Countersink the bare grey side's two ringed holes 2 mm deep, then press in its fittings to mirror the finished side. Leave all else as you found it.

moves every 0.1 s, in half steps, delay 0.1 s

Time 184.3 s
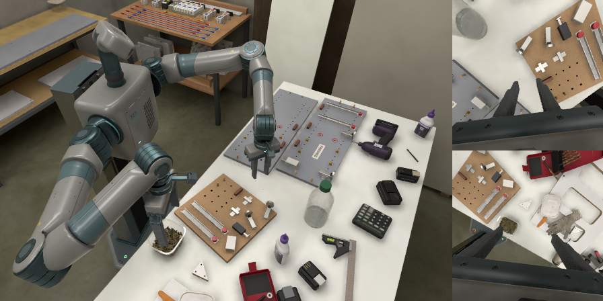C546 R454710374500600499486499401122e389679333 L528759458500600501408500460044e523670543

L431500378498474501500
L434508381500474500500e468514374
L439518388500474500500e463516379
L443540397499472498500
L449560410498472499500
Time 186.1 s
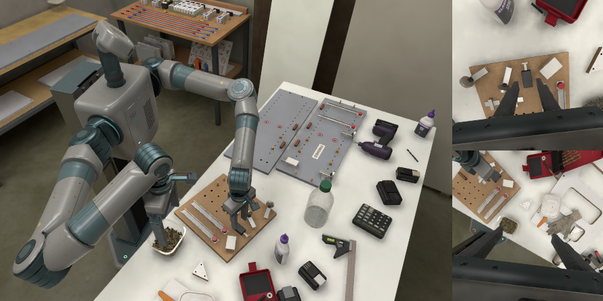C546 R453710374500600500486500401122e389679333 L506780417500600500429500430044e510684498

hold
hold
L499510502
L499522502
L499536504
L501540504
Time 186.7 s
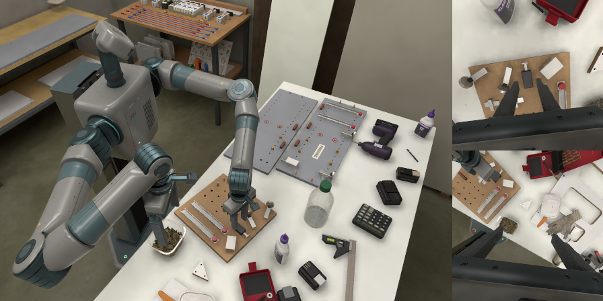C546 R453710374500600500486500401122e389679333 L506783417500600500429500430044e511687498

L501542502
L499540502
L499532502
L499524502
hold
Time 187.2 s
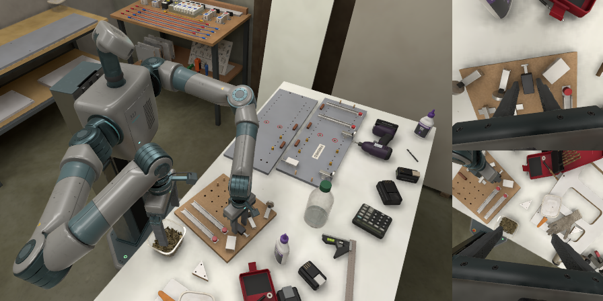C546 R453710374500600500486500401122e390679333 L507791418500600500429500430044e510692497

hold
hold
L499498502
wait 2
L499498502500500500460
L499498502500500500460
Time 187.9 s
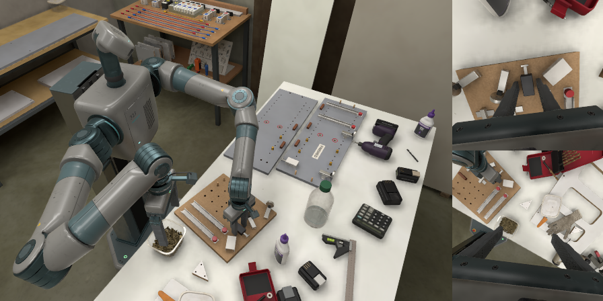C546 R453710374500600500486500401122e389679333 L507793417500600500429500430044e510693497

L499498502500500500465
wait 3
L499490502
L499482502e499490496
L499464502e499478498
L499450504e501468502
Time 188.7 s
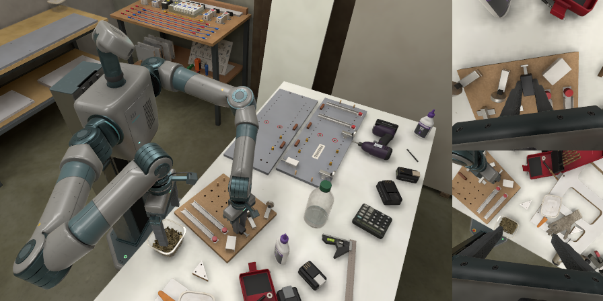C546 R454710374500600500486500401122e389679333 L507790417500600500429500430027e510691497

L500432508e504460505
L502420514500498500500e506452515
L507404525e512442528
L510400539501496502500e515438539
L518400557501494502500e520434559
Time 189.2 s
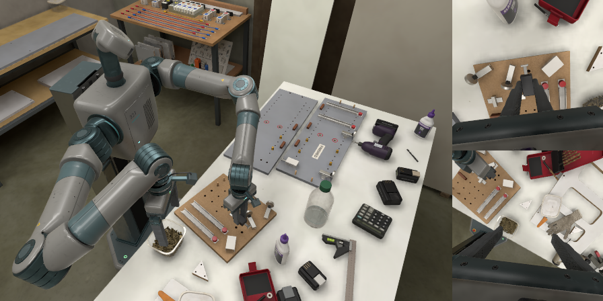C546 R453710374500600500486500401122e389679333 L508776420501600500430500429027e512682500

L524408574501494502500e524438572
L532428593500494500500e528446588
L535448606500494500500
L538470618500492500500
L542486625502492501500
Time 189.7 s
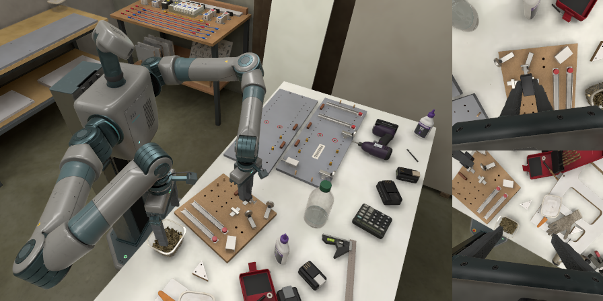C546 R453710374500600500486500401122e389679333 L515759440501600499433500425027e519668522

L544494631502492501500e524488620
L544498633502494501500e518488619
L544498633500494500500
L544498633500492500500
L544498633500492500500
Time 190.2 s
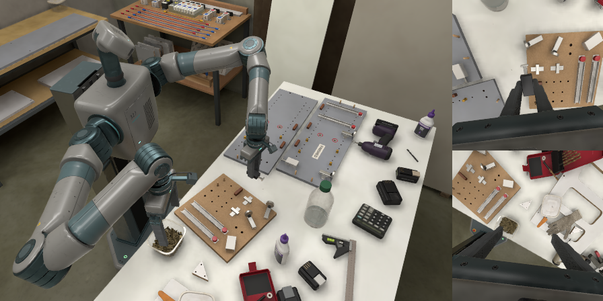C546 R453710374500600500486500401122e389679333 L524759464500600499437500422027e522665543

L544500633502492499500e497504619
L544504631502494499500e492504614
L540512626502494499500e488508607
L538530616500494500500e488522594
L534550603500492500500
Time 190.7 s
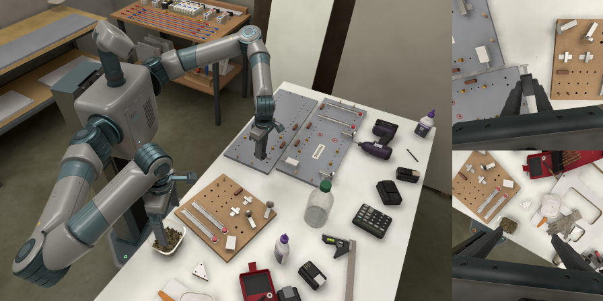C546 R453710374500600500486500401122e389679333 L533760492500600500441500419027e521666570

L530576589500492500500
L524596574500492500500
L519602563502494499500
L516596550502494499500e503556518
L510578537e503544510
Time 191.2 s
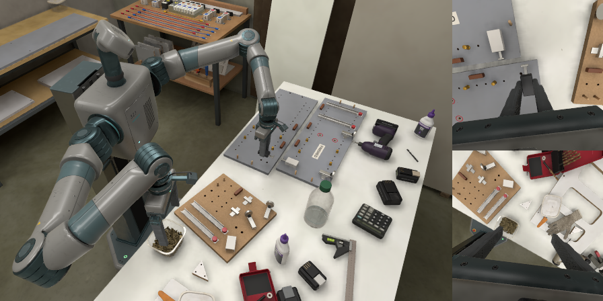C546 R454710374500600500486500401122e389679333 L539780509499600500446500416027e520678585

L506558523e502530506
L502534514e502518499
L500516506
hold
hold
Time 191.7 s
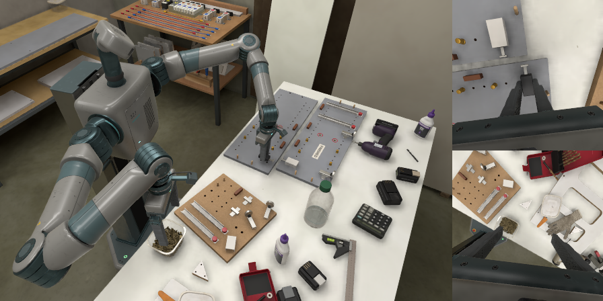C546 R454710374500600500486500401122e389679333 L540788512500600501447500415027e520682586

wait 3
L498504501
L501508502
L501512502
L501510502
L498510501
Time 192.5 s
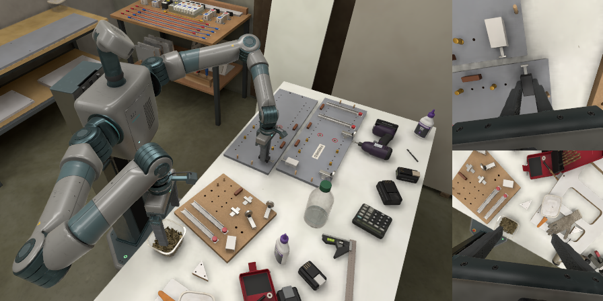C546 R454710374500600500486500401122e389679333 L540790512500600501447500415027e521683585

L498508501
L499510502
L499510502
L499512502
L499512502
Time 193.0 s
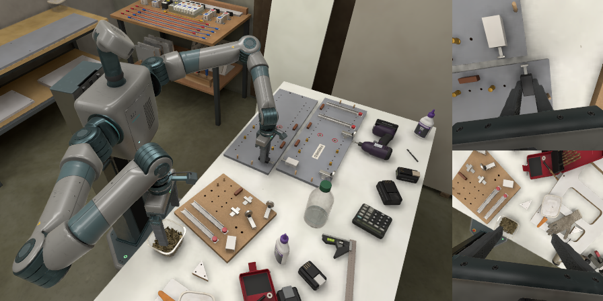C546 R453710374500600500486500401122e389679333 L540792512500600501446500416027e521685585

L499508502
L499504502
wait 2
L499510502
L499514504
L497520505
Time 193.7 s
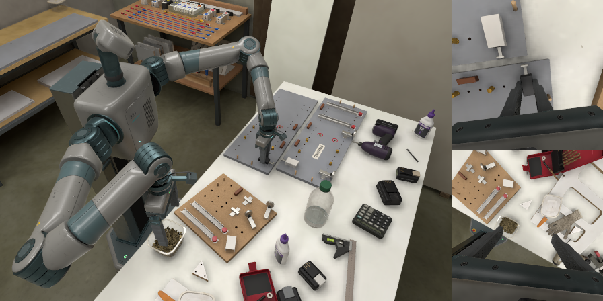C546 R453710374500600500486500401122e389679333 L540793512500600500447500416027e521686585

L497524505
L497518505
L499512504
L499508504
L499504504
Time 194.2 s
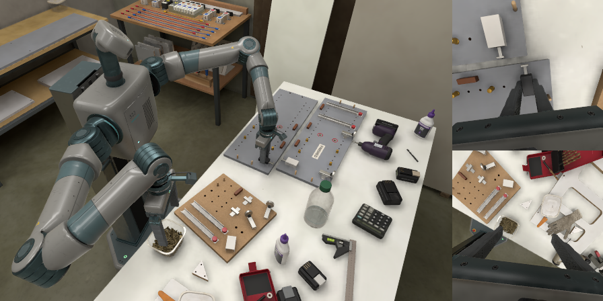C546 R453710374500600500486500401122e389679333 L540793512500600500446500416027e521686585

hold
hold
L499504502500500500510
L499504502500500500508
hold
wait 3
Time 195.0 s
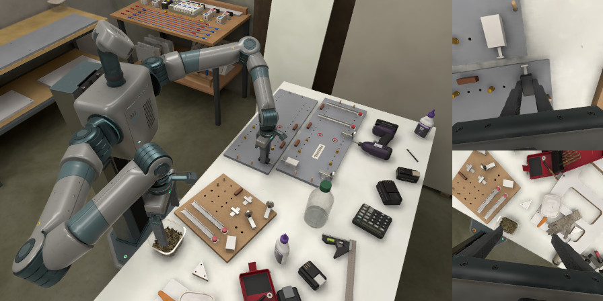C546 R453710374500600500486500401122e389679333 L541793512500600500446500416027e521686585

hold
L499498502
hold
hold
hold
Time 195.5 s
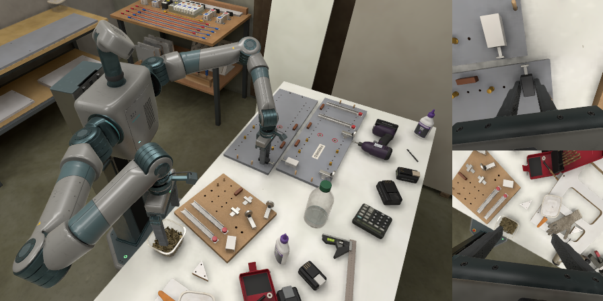C546 R453710374500600500486500401122e389679333 L540794512500600500446500416035e521686585

hold
L499488502
L499476502
L498466501e497478505
L498466501e498478501
L498476501
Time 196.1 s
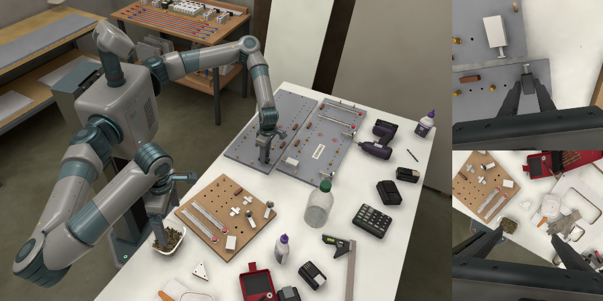C546 R454710374500600500486500401122e389679333 L541791512500600500447500415035e521684586

L498486501
hold
hold
hold
L499500502500500500465
L499502502
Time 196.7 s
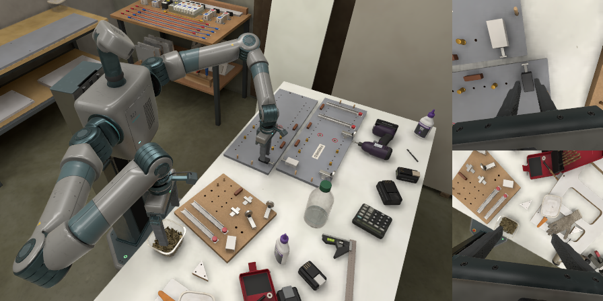C546 R454710374500600500486500401122e389679333 L540787512500600500447500416035e520682586

L499504502
L499508502
L499510502
L499514502
L499518502
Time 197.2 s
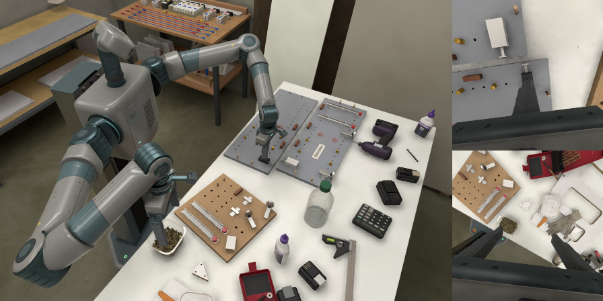C546 R454710374500600500486500401122e389679333 L540789512500600501446500416000e520683586

L497520503
L497528505
L497534505
L495540505
L495544505
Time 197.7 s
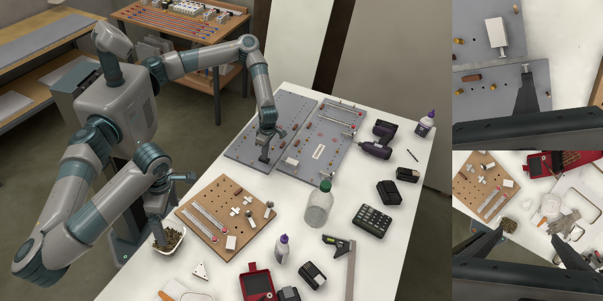C546 R453710374500600500486500401122e389679333 L540790512501600500447501415000e521684586

hold
hold
hold
L495536505
L495526505
L495508505
